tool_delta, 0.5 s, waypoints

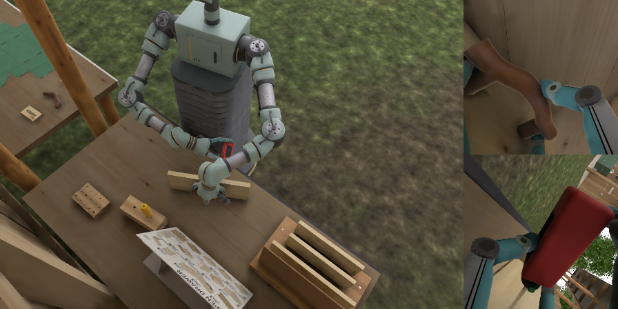R -9 1315 790, 89 43 -13, 42 -90 -7, 79, tips 0 -9 144, 61 40 149, -45 39 151. L -79 1301 564, -10 99 0, -11 -1 -99, 83, tips 0 5 145, 61 -32 147, -63 -41 147. Base. Camera 2141, 2 86 52, 100 -2 0

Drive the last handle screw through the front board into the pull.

R501502497499500500485t500533473i477476503m517471499 L497503500502501506485t500470476i469515502m528524503 B500500500
